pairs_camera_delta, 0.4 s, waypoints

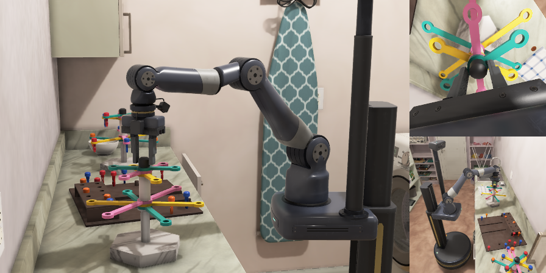R -167 63 1551, 0 98 18, 93 7 -37, 39. Base. Camera 633, 0 -98 -19

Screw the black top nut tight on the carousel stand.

position x=+0 y=+0 z=+0 rotation rx=-0.1 ry=-50.5 rz=-9.6
